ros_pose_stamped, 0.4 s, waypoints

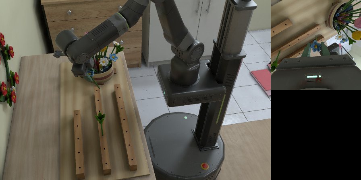R 531 126 208, -26 -26 -93, -30 -90 33, 34. Base. Camera 505 1095 1030, -12 -71 -69, -98 17 0
pose: {position: {x: 0.5313, y: 0.1264, z: 0.2079}, orientation: {x: 0.968, y: -0.169, z: -0.108, w: 0.151}}
gripper: {position: 0.0343}
base: {forward: 0.0000, left: 0.0000, turn_left: 0.000}

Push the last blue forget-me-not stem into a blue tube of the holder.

pose: {position: {x: 0.5846, y: -0.0156, z: 0.2050}, orientation: {x: 0.952, y: -0.169, z: -0.145, w: 0.209}}
gripper: {position: 0.0316}
